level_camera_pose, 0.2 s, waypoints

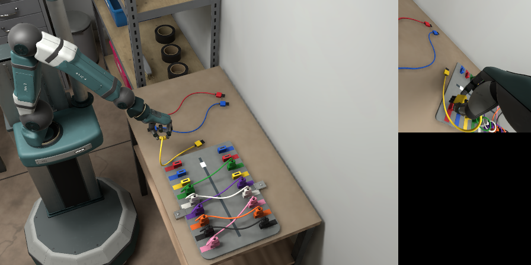R -139 1296 1082, 4 99 -15, 99 -2 15, 11, tips 17 29 124, 15 64 125, 6 45 62. Base. Camera 1434, 0 76 65, 100 0 0
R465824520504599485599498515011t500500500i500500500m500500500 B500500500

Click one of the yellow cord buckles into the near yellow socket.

R471827511510596474597497525000t501521493i503480493m500500501
